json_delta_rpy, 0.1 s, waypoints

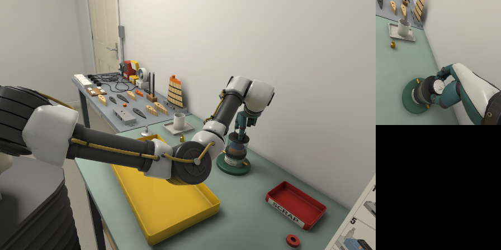R 512 -599 150, 0 0 -100, 100 9 0, 37, tips 14 21 124, 24 73 125, 6 74 125, -10 42 56, -22 42 51. Base. Camera -242 -536 552, 87 16 -47, 22 -97 8

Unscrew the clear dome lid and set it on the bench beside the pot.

{"arm": {"position": {"x": 0.6, "y": 0.3, "z": -0.3}, "rotation": {"roll": 0.0, "pitch": 0.0, "yaw": 18.3}, "grip": 0.23, "thumb": {"thumb_x": 3.2, "thumb_y": 26.6, "thumb_z": -8.0}, "index": {"index_x": -2.6, "index_y": -12.8, "index_z": -3.0}, "middle": {"middle_x": -0.1, "middle_y": -14.3, "middle_z": -4.9}, "ring": {"ring_x": -0.1, "ring_y": -0.3, "ring_z": 0.4}, "little": {"little_x": 0.5, "little_y": -0.4, "little_z": 0.7}}, "base": {"forward": 0.1, "left": -0.4, "turn_left": 0.0}}
